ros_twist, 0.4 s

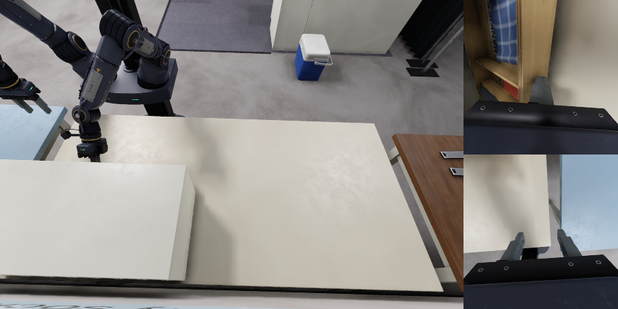R 441 -171 202, 0 0 -100, 0 -100 0, 60. L 623 49 63, 63 0 -77, -77 0 -63, 0. Base. Camera 989 575 824, -52 0 -85, -3 100 2

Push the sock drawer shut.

right_twist: {linear: {x: 0.000, y: 0.000, z: 0.000}, angular: {x: 0.00, y: 0.00, z: 0.00}}
right_gripper: {position: 0.060}
left_twist: {linear: {x: 0.059, y: 0.000, z: 0.000}, angular: {x: 0.00, y: 0.00, z: 0.00}}
left_gripper: {position: 0.000}
cmd_vel: {linear: {x: 0.000, y: 0.000}, angular: {z: 0.000}}
